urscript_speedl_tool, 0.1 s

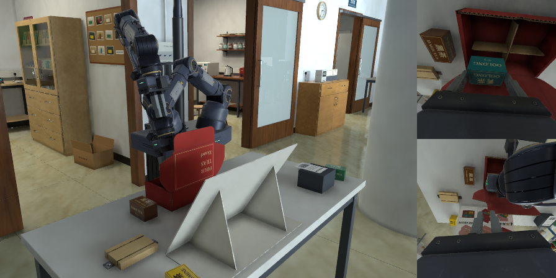R -157 195 1051, 22 97 -14, 55 0 84, 16. L -116 411 1091, 27 93 -26, 68 1 73, 83. Base. Camera 538, 0 26 97, 100 -1 0

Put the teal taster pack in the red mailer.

speedl(in_tool([0.000, 0.000, 0.000, 0.00, 0.00, 0.00]), a=5) # right
rq_move(219) # right
speedl(in_tool([0.039, -0.004, 0.099, 0.00, 0.00, 0.00]), a=5) # left
rq_move(76) # left
set_base([0.000, 0.000, 0.00])
